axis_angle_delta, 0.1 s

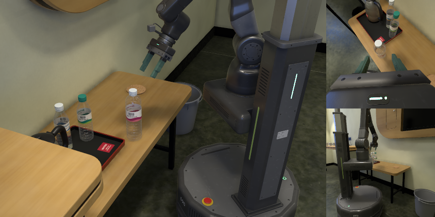R 163 376 785, -17 60 -79, 97 24 -3, 64. Camera -1026 803 1408, 78 -32 -53, -37 -93 2

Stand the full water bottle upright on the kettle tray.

position: -1.3 3.1 -0.5; rotation: -0.74 -0.59 0.32 4.0
